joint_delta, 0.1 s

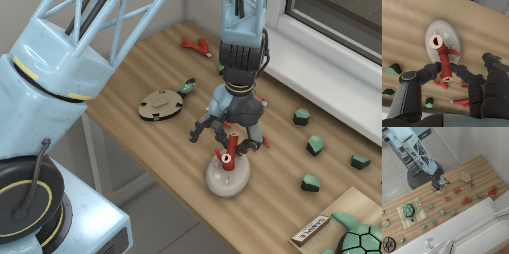R joints 14 42 13 123 -30 18 -70, 589 -25 80, 0 0 -100, -8 100 0, 11, tips 0 -19 174, 30 94 177, 0 15 177, -30 94 176. Torso joints 558. Base. Camera -104 -457 945, 55 45 -71, 64 -77 1

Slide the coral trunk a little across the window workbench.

R502498502501501501499489t500526487i500500500m500458474r500500500 B500500500
